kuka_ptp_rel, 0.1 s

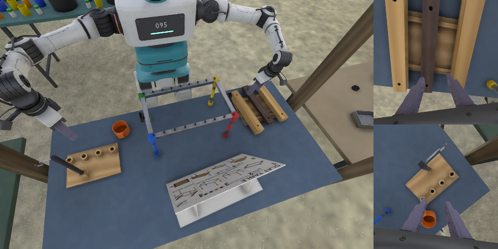R joints 91 64 -72 84 89 -109 67, 474 -434 253, -1 0 -100, -74 -68 1, 46. L joints 18 81 -21 103 88 -98 36, 331 463 99, -18 -7 -98, 34 -94 0, 55. Torso joints 386. Base. Camera 880 -90 854, -48 15 -86, 25 97 3

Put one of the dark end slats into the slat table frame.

R: PTP_REL {A1 0.01, A2 0.04, A3 0.02, A4 0.05, A5 0.01, A6 -0.01, A7 0.01}
L: PTP_REL {A1 -1.04, A2 1.02, A3 0.16, A4 0.19, A5 -0.74, A6 2.89, A7 -3.15}
